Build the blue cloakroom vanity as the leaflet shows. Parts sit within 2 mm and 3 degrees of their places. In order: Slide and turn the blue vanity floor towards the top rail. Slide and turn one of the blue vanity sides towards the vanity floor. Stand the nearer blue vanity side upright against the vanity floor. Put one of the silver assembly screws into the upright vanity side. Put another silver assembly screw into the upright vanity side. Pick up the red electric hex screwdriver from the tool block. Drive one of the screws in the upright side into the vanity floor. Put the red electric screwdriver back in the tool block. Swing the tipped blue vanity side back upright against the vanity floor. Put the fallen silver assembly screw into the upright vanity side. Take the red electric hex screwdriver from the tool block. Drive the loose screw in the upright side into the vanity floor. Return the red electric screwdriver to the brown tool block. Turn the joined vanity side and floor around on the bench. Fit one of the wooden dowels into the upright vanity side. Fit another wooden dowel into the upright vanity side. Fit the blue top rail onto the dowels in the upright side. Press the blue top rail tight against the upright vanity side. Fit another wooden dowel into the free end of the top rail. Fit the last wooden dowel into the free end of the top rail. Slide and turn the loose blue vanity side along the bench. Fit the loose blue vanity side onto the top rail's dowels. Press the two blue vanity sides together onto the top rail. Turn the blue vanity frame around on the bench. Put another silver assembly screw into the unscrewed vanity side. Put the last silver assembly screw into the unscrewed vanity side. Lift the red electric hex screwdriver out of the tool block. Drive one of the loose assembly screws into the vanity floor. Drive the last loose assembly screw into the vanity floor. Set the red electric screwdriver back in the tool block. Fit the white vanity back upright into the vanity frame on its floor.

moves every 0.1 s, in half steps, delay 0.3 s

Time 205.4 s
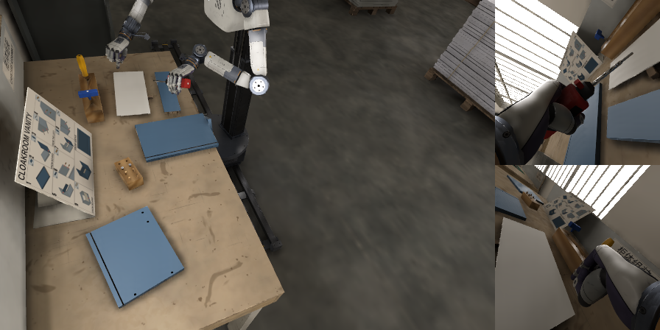C550 R373734593483590459466456417000t521543581i518544623m506544575r490541566l477539560e401686713 L448728546491581442572545552000t515464622i521444621m505454621r488445622l472443609e547714557

B500496464
B500497476
B500499488
hold
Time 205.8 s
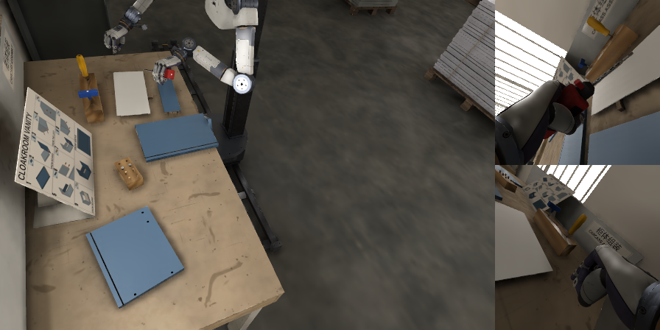C550 R364734616478590462454456423000t521543581i518544623m506544575r490541566l477539560e409686731 L432728559483581444579545541000t515464622i521444621m505454621r488445622l472443609e532714556

hold
hold
hold
hold
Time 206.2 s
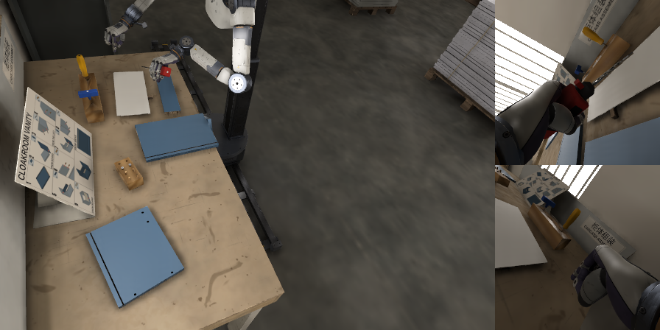C550 R364734620477590463453456424000t521543581i518544623m506544575r490541566l477539560e411686734 L430728561482581445580545540000t515464622i521444621m505454621r488445622l472443609e530713556

L488492496494506499500
L473486491489512498500
L454478484480518494500
L441472481474524493500
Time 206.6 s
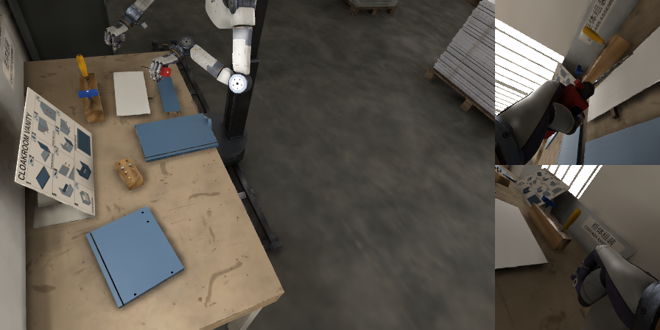C550 R363734620477590463453456424000t521543581i518544623m506544575r490541566l477539560e411686733 L429728561481581444580545538000t515464622i521444621m505454621r488445622l472443609e529713555

L434470478472526494500
L433468476471528495500
L436468477471528495500e463468460
L436468474471528492500
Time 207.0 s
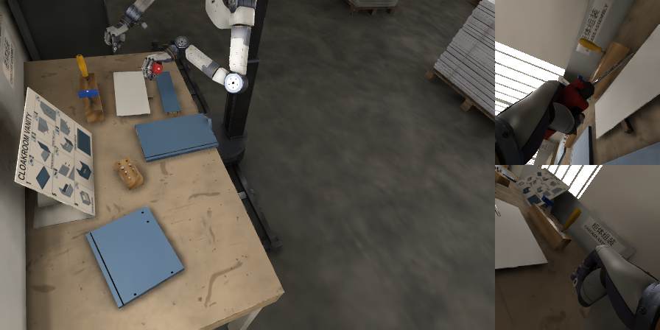C550 R363734620477590463453456424000t521543581i518544623m506544575r490541566l477539560e411686733 L417723556475571434587547518000t515464622i521444621m505454621r488445622l472443609e522710550

L436470474471528492500
L435470475471528492500
L436470477471528495500
L435468475471528495500
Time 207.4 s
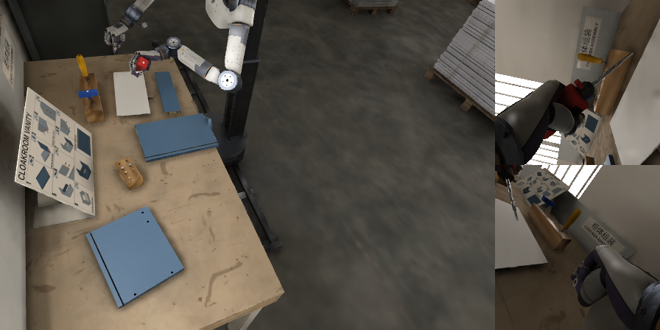C550 R363734620477590463453456424000t521543581i518544623m506544575r490541566l477539560e411686733 L404717551465558427590543492000t515464622i521444621m505454621r488445622l472443609e515704543

L436468474472528494500
L436470474471528492500e465456468
L436470474471528492500e466454469
L435468472471528492500e466454472
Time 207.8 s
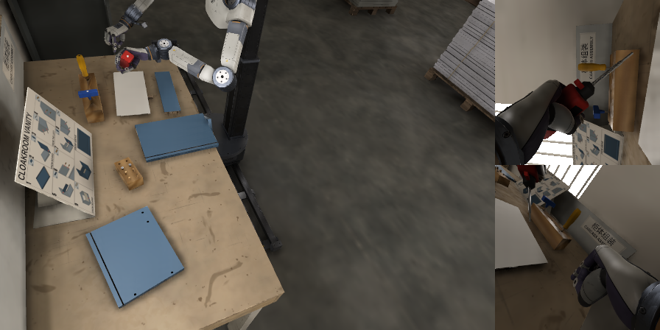C550 R363734620477590463453456424000t521543581i518544623m506544575r490541566l477539560e411686734 L390710546453544424587535466000t515464622i521444621m505454621r488445622l472443609e508698537

L435468472472528494500e465454475
L436468474472528494500i500508498e463454479
L435470472472528494500e461450480
L435470472471528492500
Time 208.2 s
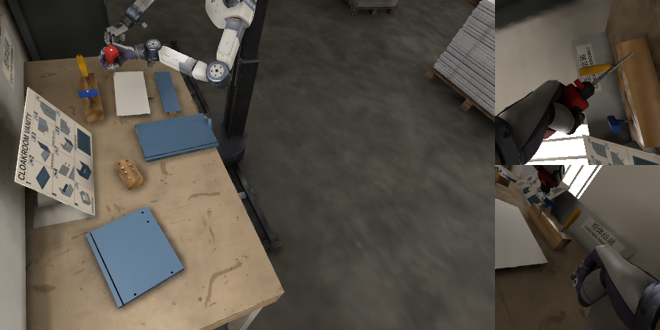C550 R363734620477590463453456424000t521543581i518544623m506544575r490541566l477539560e411686734 L376704541440531426580521444000t515464622i521444621m505454621r488445622l472443609e501689532

L435470472471528492500
L435468472471528492500
L437470471471526492500
L441474474474524493500
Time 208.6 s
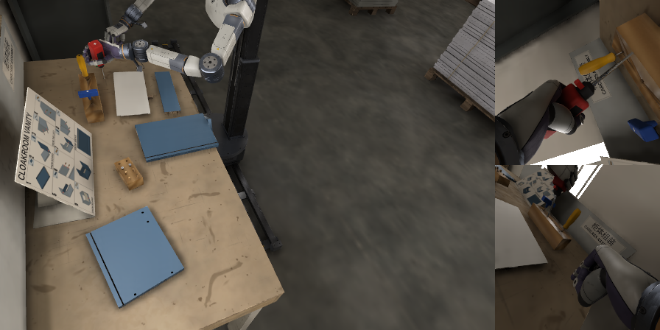C550 R363734620477590463453456424000t521543581i518544623m506544575r490541566l477539560e411686733 L363698536428519433569505427001t515464622i521443622m505454621r488445622l472443609e492679528

L457492480482520495500
L474510488488512496500
L490524495
L497522499499502498500
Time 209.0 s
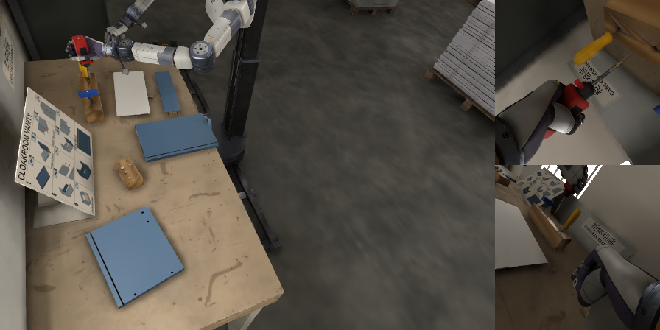C550 R363734620477590463453456424000t521543581i518544623m506544575r490541566l477539560e411686734 L350693531418511443556488418001t515464622i521443622m505454621r488445622l472443609e483668528

L503514501
L501504502
hold
Li499510496
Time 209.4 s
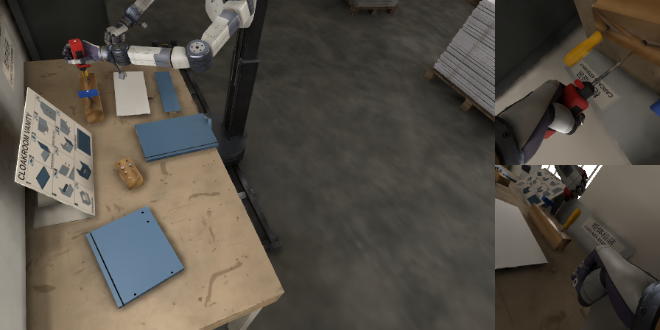C550 R363734620477590463453456424000t521543581i518544623m506544575r490541566l477539560e411686733 L349697530417510445553485417001t515464622i521443622m505454621r488445622l472443609e481670530

hold
hold
hold
L502496499
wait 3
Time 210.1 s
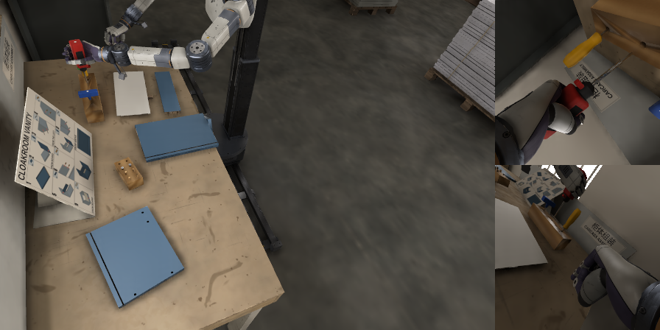C550 R363734620477590463453456424000t521543581i518544623m506544575r490541566l477539560e411686734 L349697530417510445553485417000t515464622i520444621m505454621r488445622l472443609e481670530

L501502502
L501508502
L500516500
L500520500
L500520500500500500500
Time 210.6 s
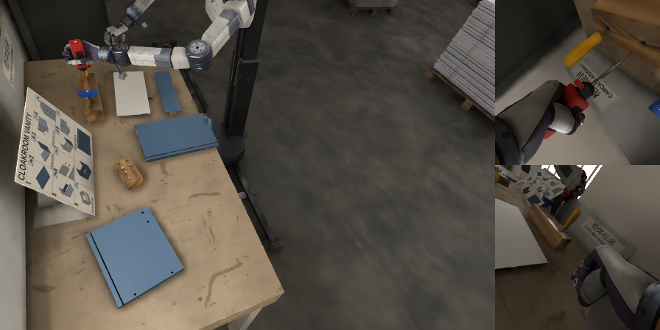C550 R363734620477590463453456424000t521543581i518544623m506544575r490541566l477539560e411686734 L349697530417510445553485417000t515464622i520444621m505454621r488445622l472443609e481670530

L499516503
L499514503
L501512502
L502510499
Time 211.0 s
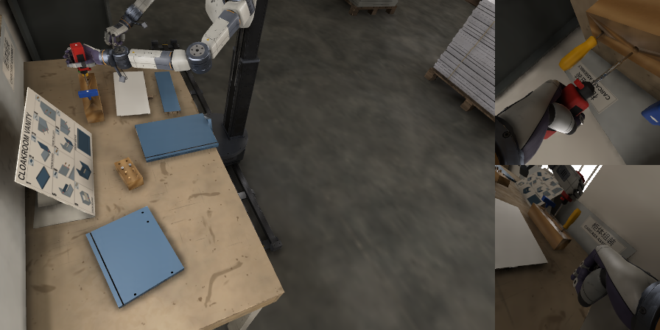C550 R363734620477590463453456424000t521543581i518544623m506544575r490541566l477539560e411686734 L349701530417510445553485417000t515464622i520444621m505454621r488445622l472443609e481674532

L500508500
hold
L501500502
hold
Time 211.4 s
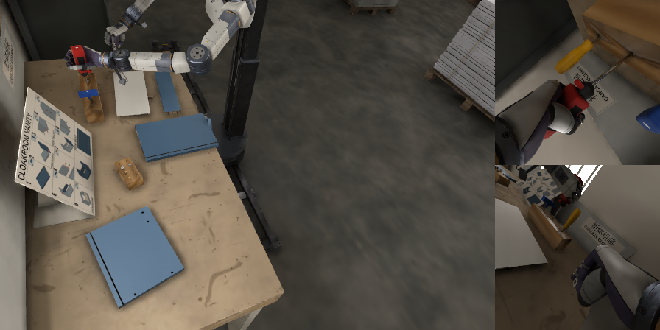C550 R363734620477590463453456424000t521543581i518544623m506544575r490541566l477539560e411686734 L349704530417510445553485417000t515464622i520444621m505454621r488445622l472443609e481677533

hold
hold
L500516500i500508498
L500532500
L501544502
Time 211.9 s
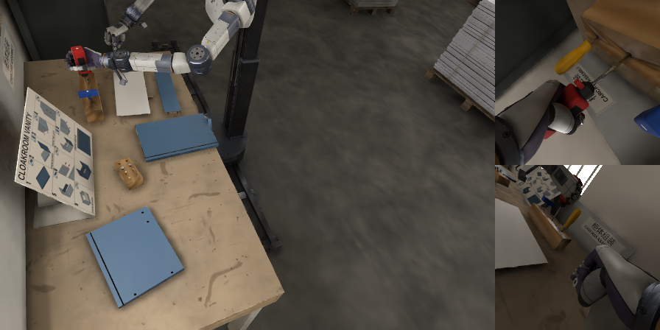C550 R363734620477590463453456424000t521543581i518544623m506544575r490541566l477539560e411686734 L349704530417510445553485417000t515464622i520444621m505454621r488445622l472443609e481677533

L501542502
L501544502
L501540502
L500524500
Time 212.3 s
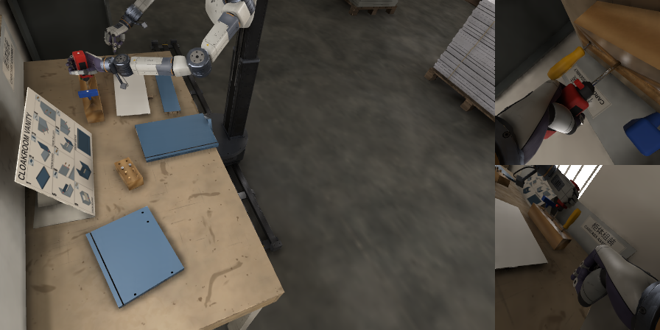C550 R363734620477590463453456424000t521543581i518544623m506544575r490541566l477539560e411686734 L349712530417510445553485417000t515464622i521443622m505454621r488445622l472443609e481683537

hold
L500498500
hold
hold
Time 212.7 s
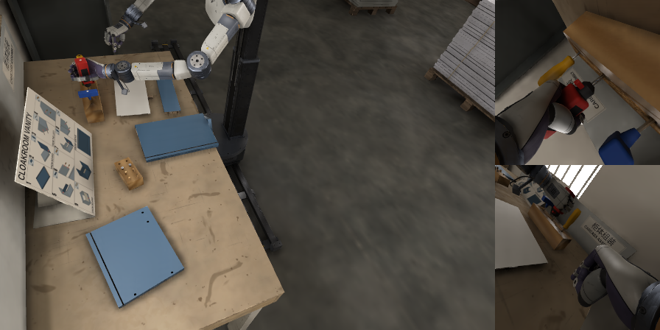C550 R363734620477590463453456424000t521543581i518544623m506544575r490541566l477539560e411686734 L349718530417510445553485417000t515464622i521443622m505454621r488445622l472443609e481688540

L500500500
L500504500
L501504502499500498500
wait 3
L502498499500500500500t500488496i500505498l500501500
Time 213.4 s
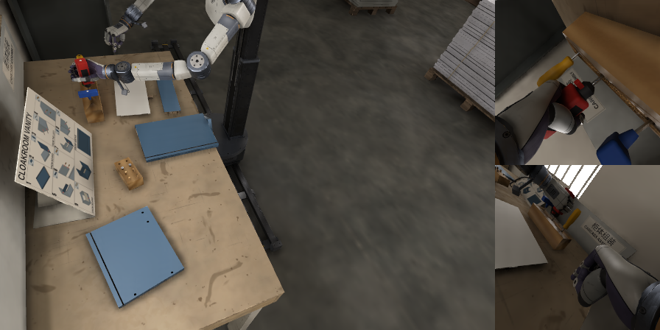C550 R363734620477590463453456424000t521543581i518544623m506544575r490541566l477539560e411686734 L349718530417510445553485417000t515464622i521443622m505454621r488445622l472443609e480688541

Lt499500500i500501500l500500501
L500500500t500502500i500498500m500498500r500498500l500498500
Lt499502500i500496501m500495501r500495500l500497500
Lt499509500i500487501m500482502r500484500l499485500
Lt498525501i500470502m500472503r500472500l501471499
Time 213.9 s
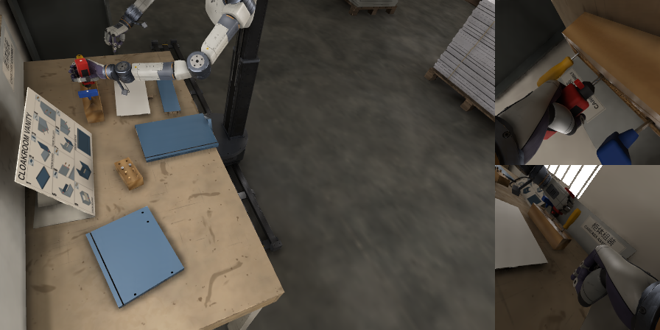C550 R363734620477590463453456424000t521543581i518544623m506544575r490541566l477539560e411686734 L349718530417510445553485417005t516468622i521442622m505454621r488444622l471442610e481688541

Lt499529501i500463500m500469503r500476500l501472499
Lt500517501i500482501m500478502r500484499l502487499
Lt500504501i500500501m499488501l502498500
L500500500m499495500l501499500
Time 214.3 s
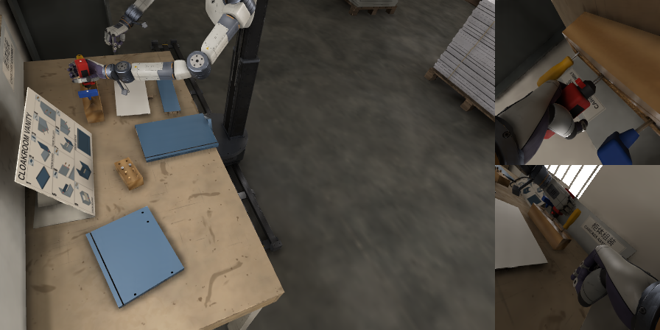C550 R364734620477590463453456424000t521543581i518544623m506544575r490541566l477539560e411686734 L349718530417510445553485417056t515490624i521412625m505426625r488418622l471414610e480688541

Li500505500
Lm500499500
hold
hold
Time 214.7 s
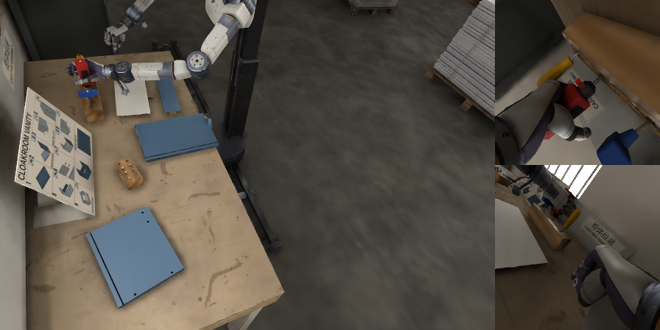C550 R364734620477590463453456424000t521543581i518544623m506544575r490541566l477539560e411686734 L349718530417510445553485417065t515494625i521413625m504413625r487412621l473410609e480688541

hold
hold
L500502500
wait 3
L524500516
L546500532
L565500542
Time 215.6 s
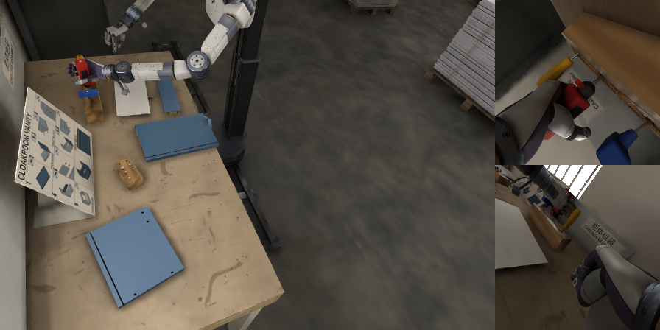C550 R363734620477590463453456424000t521543581i518544623m506544575r490541566l477539560e411686734 L349718530417510445553485417065t515494625i521413625m504413625r487412621l473410609e480688541

L565498542
L562500541
L555500538
L536500527
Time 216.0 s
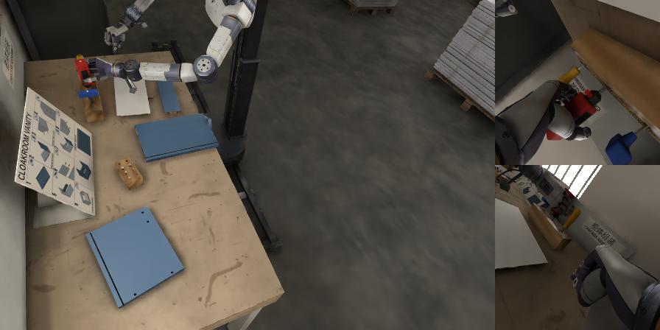C550 R364734620477590463453456424000t521543581i518544623m506544575r490541566l477539560e411686734 L360718537417510445553485417065t515494625i521413625m504413625r487412621l473410609e492691536

hold
hold
hold
hold
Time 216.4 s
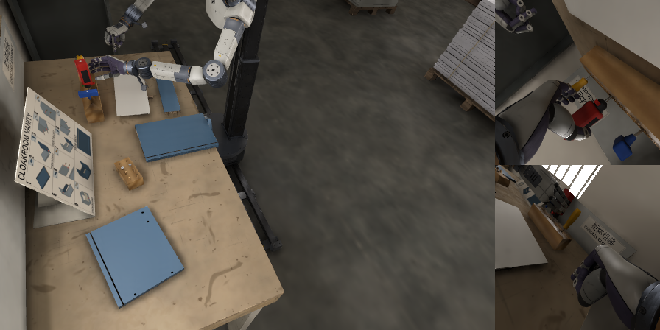C550 R364734620477590463453456424000t521543581i518544623m506544575r490541566l477539560e411686734 L368718543417510445553485417065t515494625i521413625m504413625r487412621l473410609e499692535

hold
L511502510494502499500t500497500i500506500m500505500r500505500l500504500
L522504524489504493500
L538508542479506490500i500505500m500505500r500505500l500504500
L549506554474508486500t500497500i500505500m500505500r500505500l500504500
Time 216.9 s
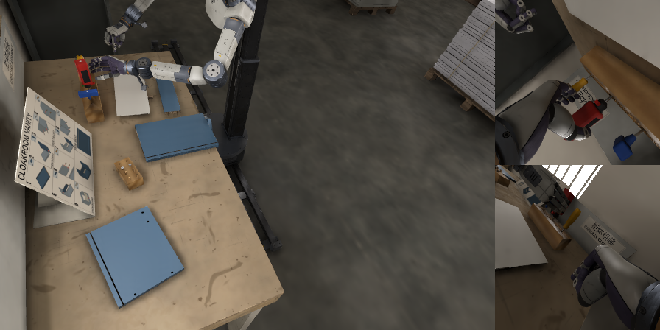C550 R363734620477590463453456424000t521543581i518544623m506544575r490541566l477539560e411686734 L367718543417510445553485417065t515494625i521413625m504413625r487412621l473410609e499692535

L559510562470510483500i500505500m500505500r500505500l500505500
L559508562469510482500t500497500i500505500m500505500r500505500l500505500
L559512562469510482500t500497500i500505500m500505500r500505500l500504500
L557512561469510482500t500496500i500505500m500505500r500505500l500505500
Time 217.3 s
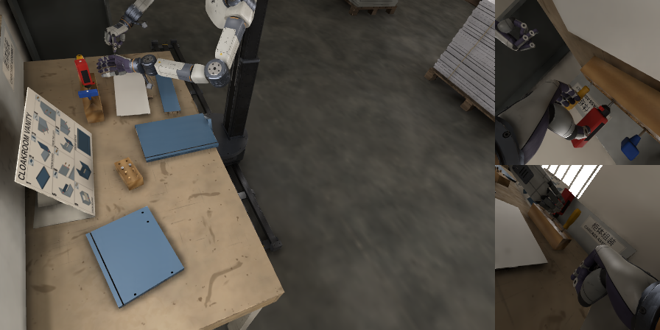C550 R363734620477590463453456424000t521543581i518544623m506544575r490541566l477539560e411686734 L376720552415508448547468418054t515490625i521421625m504420625r488419621l473417609e502685529

L557512561469510482500t500495500i500505500m500505500r500505500l500505500e490472488
L555510560470510483500t500495500i500504500m500505500r500505500l500504500e486478492
L544506550475508487500t500495500i500505500m500505500r500505500l500505500
L530504536483506492500t500494500i500505500m500505500r500505500l500505500
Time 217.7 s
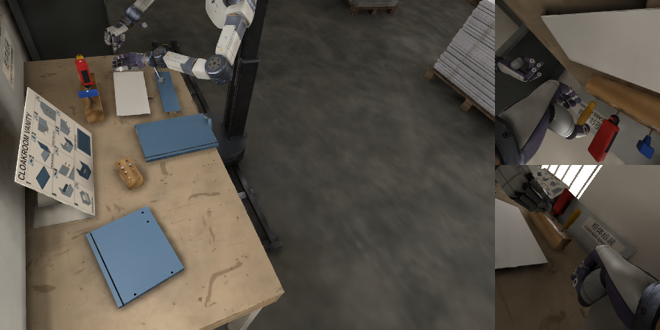C550 R363734620477590463453456424000t521543581i518544623m506544575r490541566l477539560e411686734 L388722564413508452536446424044t515486625i521428625m504427625r488426621l473423609e502678525

L515504516t500494500i500505500m500505500r500505500l500505500
L505502504498502497500t500494500i500505500m500505500r500505500l500505500
Lt500494500i501505500m500505500r500505500l500505500
L500498500500500500500t500493500i501505500m500506500r500505500l500505500
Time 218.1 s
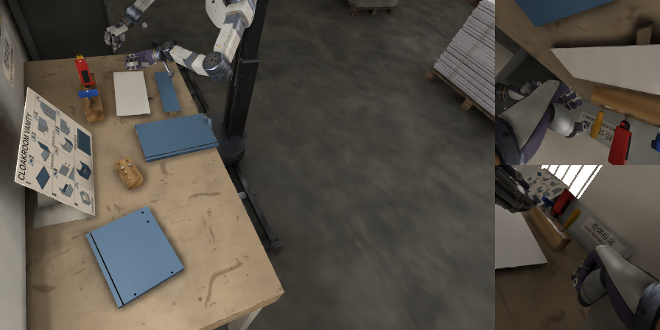C550 R364734620477590463453456424000t521543581i518544623m506544575r490541566l477539560e411686734 L396723573411507456528432433031t515479625i520434625m504433625r488432621l473430609e500677525

Lt500493500i500505500m500506500r500505500l500505500
Lt500494500i500505500m500506500r500505500l500505500
Lt500494500i500505500m500506500r500505500l500505500
Lt500494500i500505500m500506500r500505500l500505500 B500502504
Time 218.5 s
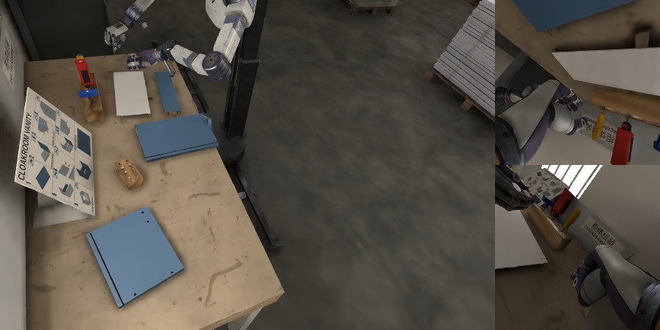C550 R363734620477590463453456424000t521543581i518544623m506544575r490541566l477539560e411686734 L396723574411508456527431433017t515472625i521440625m504440626r488438622l472436609e500677525

Lt500493500i500505500m500505500r500505500l500505500 B500505514
Lt500493500i500505500r500505500l500505500 B500510526
Lt500494499i500502499m500501499l500504500 B500515538
Lt501489496i499507497m500503498 B500521549
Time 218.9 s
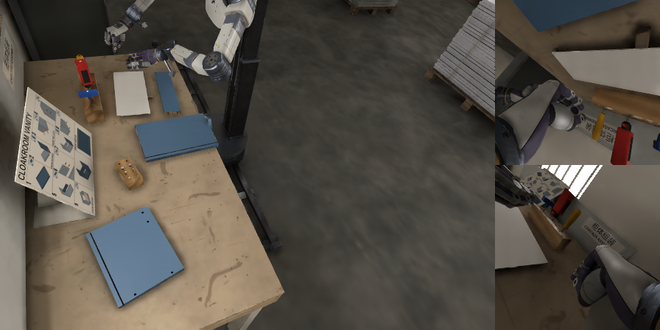C550 R364734618477590462453456423000t521543581i518544623m506544575r490541566l477539560e410686731 L397723573411508455528431433003t515464625i521446626m504447626r488445622l472442609e502677524

Lt501485494i499509496m500504498 B501525560
Lt502483493i499508496 B502528568
Lt502491497i500503499m500501500 B504530573
Lt501498499i500499500m500499500 B506532577
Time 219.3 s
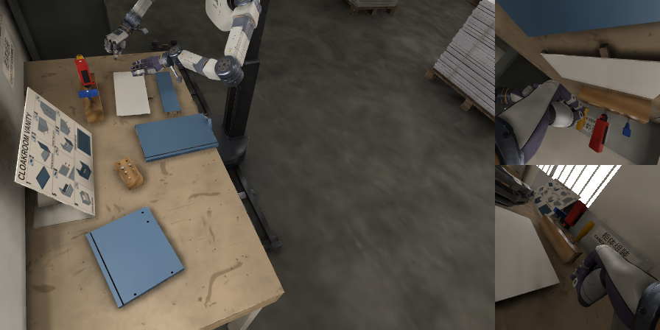C550 R372734594482590460463456418000t521543581i518544623m506544575r490541566l477539560e404686709 L411723553417508445536431437000t514459624i521451625m504451625r488449622l472447609e524677516

B508533580
B510532580
Lt501495498 B512530577
B512528573
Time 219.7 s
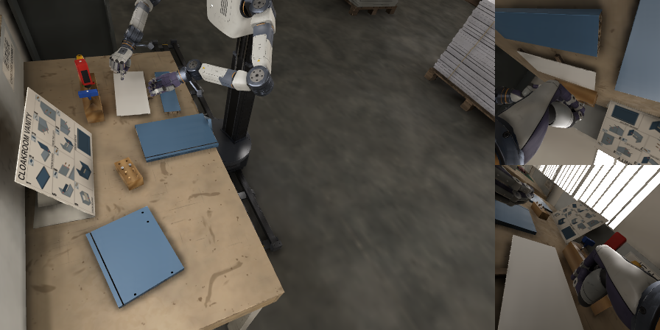C550 R394734552491590457482456412000t521543581i518544623m506544575r490541566l477539560e400686670 L440723520431508428548431446000t514460624i521451625m504451625r488449622l472447609e559677508

B512525568
Lt501496499 B512521560
Li501499500 B511517550
L497500502 B510513540
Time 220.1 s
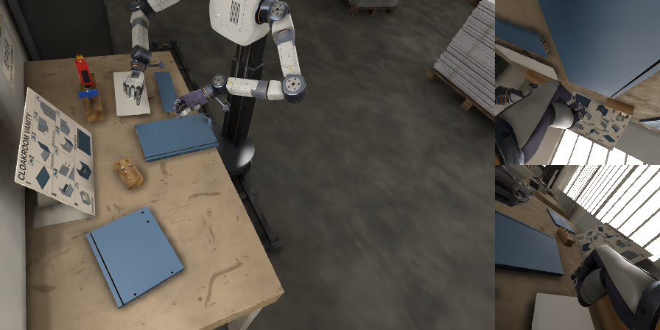C550 R422734513501590456502456410000t521543581i518544623m506544575r490541566l477539560e401686630 L474723492448508415559431458000t514460624i521451625m504450624r488449622l472447609e591677507

B507508527
Li500499500 B503505514
hold
hold
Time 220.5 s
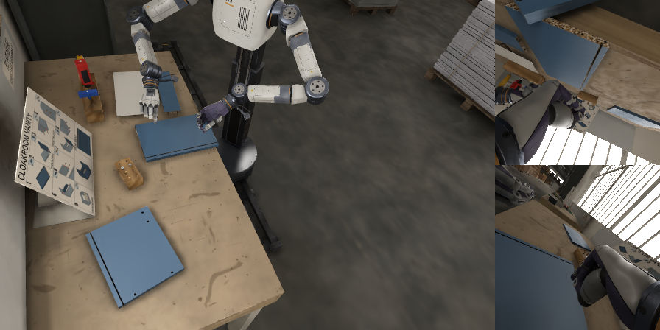C550 R442734492507590457514456411000t521543581i518544623m506544575r490541566l477539560e404686608 L497723478461508408565432466000t514460624i522451625m504450624r488449622l472447609e608677509

hold
hold
hold
hold
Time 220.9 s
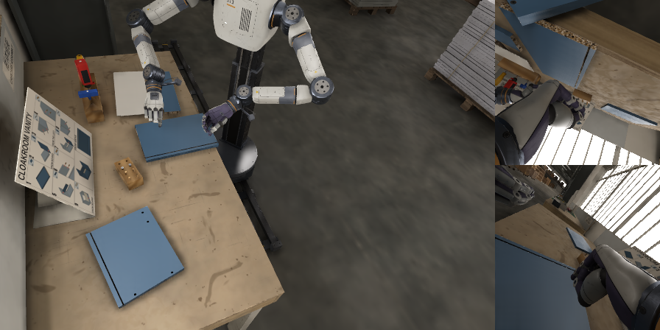C550 R444734490507590457515456412000t521543581i518544623m506544575r490541566l477539560e404686607 L499723477462508408565431467000t514460624i521451625m504450624r488449622l472447609e609677509

hold
hold
hold
hold
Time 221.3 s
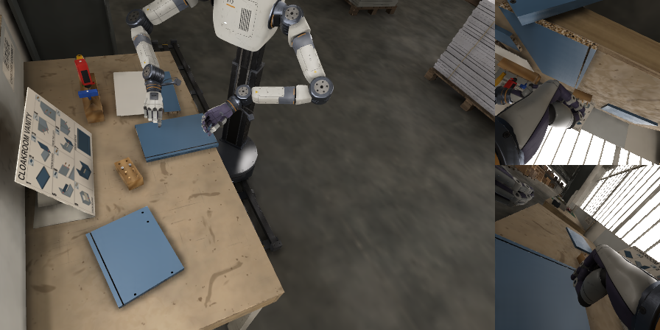C550 R444734490507590457515456411000t521543581i518544623m506544575r490541566l477539560e404686607 L499723477462508408565431467000t514460624i521451625m504450624r488449622l472447609e609677509

hold
Lt502497499i501494502m500500501
Lt524486494i504468504m499487505r499494502l500499500
Lt542473483i506436495m499451507r496469506l495489502
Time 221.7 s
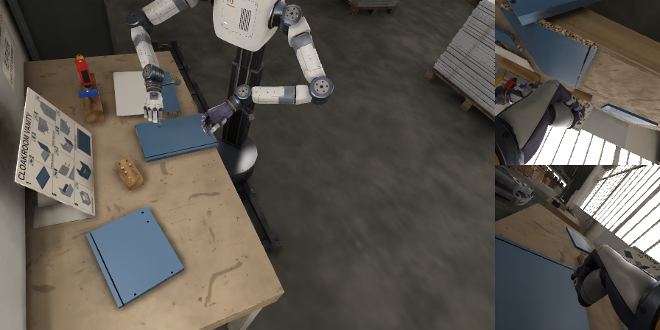C550 R444734490507590457515456411000t521543581i518544623m506544575r490541566l477539560e404686607 L499723477462508408565431467000t514460624i521451625m504450624r488449622l472447609e609677509

Lt543462470i505419474m500416490r495435497l487466499
Lt522457461i502437469m502418474r496421477l486446486
Lt501462464m502449472r499442472l492448477
Lt493477478i500489489r501475482l497468480
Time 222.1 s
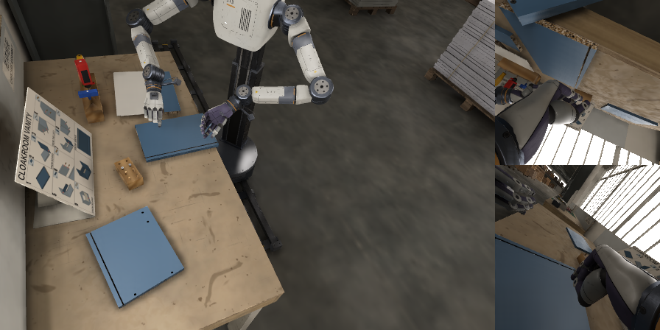C550 R444734490507590457515456411000t521543581i518544623m506544575r490541566l477539560e404686607 L499723477462508408565431468025t555435609i527391623m502400632r483415628l466433611e609677509

Lt497492492i499500500m500496496l500489491
Lt498504505i493520516m499521515r500507506l500499499
Lt496521512i491554526m499568519r502544519l503517511
Lt484534512i492576519m501598487r505586501l513559510
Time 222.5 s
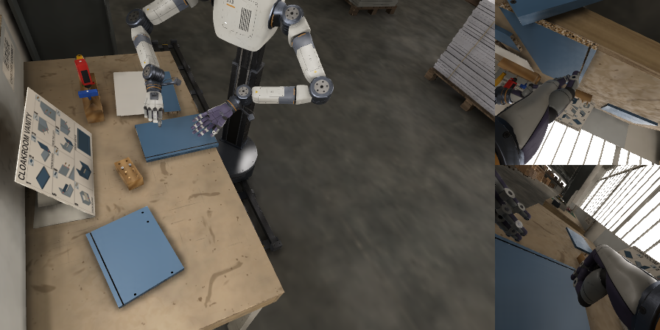C550 R444734490507590457515456411000t521543581i518544623m506544575r490541566l477539560e404686607 L499723477462508408565431467028t558398574i527361603m504349605r483359602l457382589e609677509

Lt472544502i497563507m503576457r507585463l519575479
Lt473535494i500534498m501536453r505551449l515555459
Lt481524494i500513497m501508476l509518463
Lt490510496i500504499
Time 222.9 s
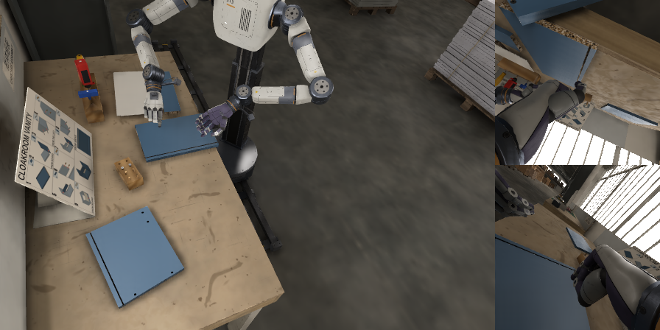C550 R444734490507590457515456411000t521543581i518544623m506544575r490541566l477539560e404686607 L499723477462508408565431467000t541431587i517436628m505449599r488446603l469443598e609677509

Lm500500498r500500494l501500495
R503504508 L505506508498502501500t498502499i500504499m500500499
R508510523 L517516523492504503500
R516522547 L533532545486506504500
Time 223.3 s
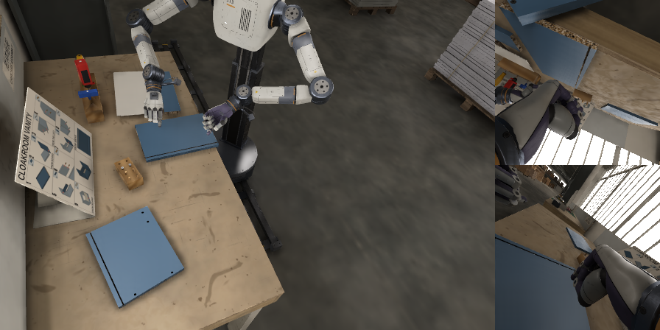C550 R444734490507590457515456411000t521543581i518544623m506544575r490541566l477539560e404686607 L499723477462508408565431467000t522454581i517448626m506456575r490460569l477461560e609677509

R523532570 L549544566478508507500
R529540583 L552550583477508505500
R530542581 L550548594476508499500
R521542560500502500500 L542540596476506492500e523532544
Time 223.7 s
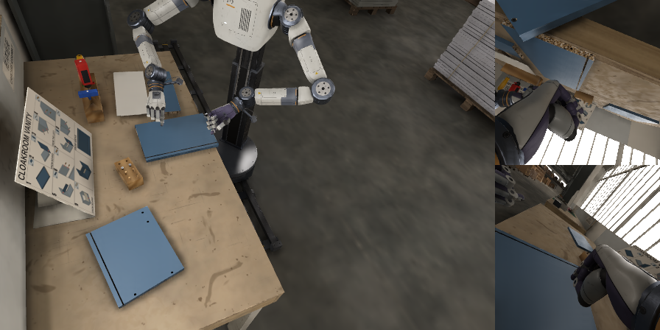C550 R447738498507590457515456411000t521543581i518544623m506544575r490541566l477539560e405690614 L505729485459499409566430471000t521456580i517452625m506456575r490460566l478461560e615682516

R513542535 L535536601477504486500e512532537
R504536514 L525530603478502481500e497536533
R500530504 L518528602480500472500e487544532
R499526503 L510524602481500467500e477548531
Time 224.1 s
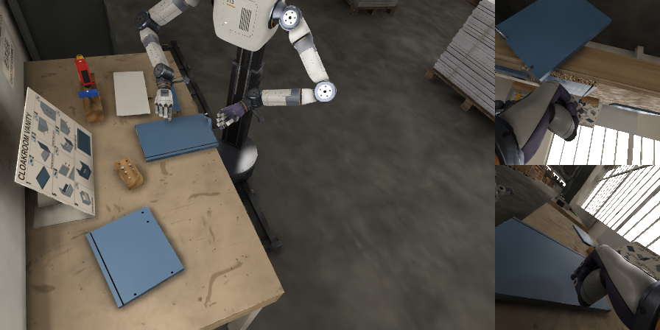C550 R452746511507590457514456411000t521543581i518544623m506544575r490541566l477539560e409697626 L514737504454486412562424480000t521456580i517452625m506456575r490460566l478461560e621689526

R499524503 L506522598484500463500e471552533
R500530504 L501522592486500464500e465554534
R500538504i499501500 L496524583488500463500
R502544506i499501501 L491526575490500461500
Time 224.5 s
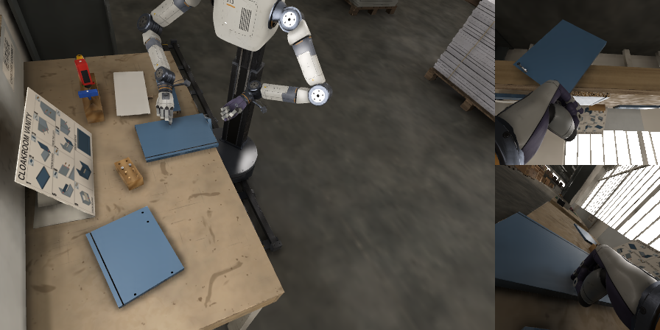C550 R452750511507589456515455412000t521543581i518545623m506544575r490541566l477539560e411699627 L517741525450485415544411491000t521456580i517452625m506456575r490460566l478461560e618698532

R499548506i499502501 L488526567490500461500
R499548503i499502501 L487532562491500460500
L487536558494500461500
L484538553496500460500
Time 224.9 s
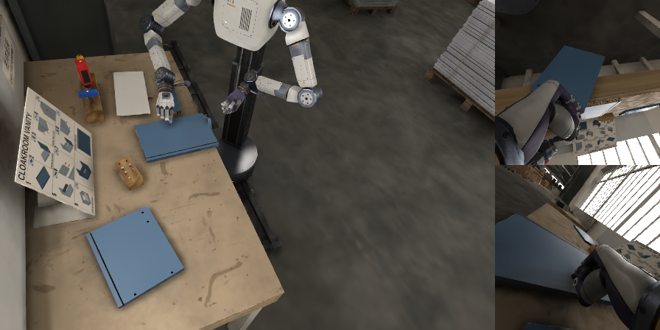C550 R452750512508588454515453413000t521544580i517550625m506544575r490541566l477539560e412700629 L516746542447491416519402499000t521456580i517452625m506456575r490460566l478461560e609709540

L483542548496500460500
R499548498 L483546544497500462500
L484550541500502462500e446528539
Ri500499500 L484552538504502462500
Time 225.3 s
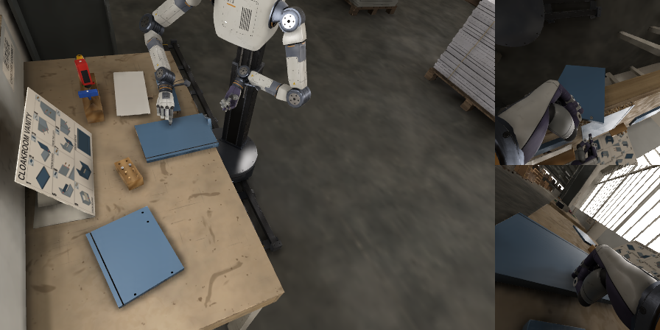C550 R452750512508588453515453413000t521544580i517550625m506544575r490541566l477539560e412700629 L514754554445501416491400504000t521456580i517452625m506456575r490460566l478461560e599718550

L484554534504504462500
Ri500498499 L480548525505504466500
Ri500497499 L475540513504502473500
Ri500496499 L467526497504500483500
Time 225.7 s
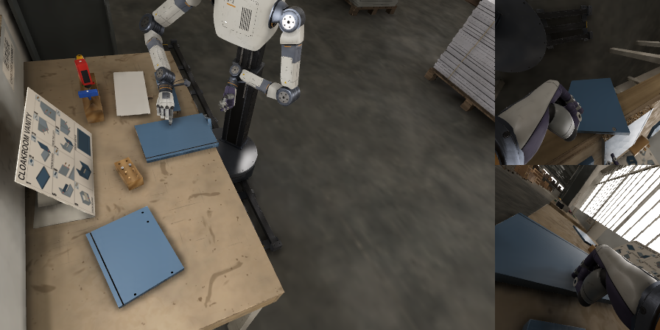C550 R452750513508588453515453413000t521544580i517550625m506544575r490541566l477539560e412700629 L511765563446515417466406505000t521456580i517452625m506456575r490460566l478461560e588723558

Ri500497499 L460514485504500491500
Ri501495498 L461506480
Ri500496499 L468502480
L480502487
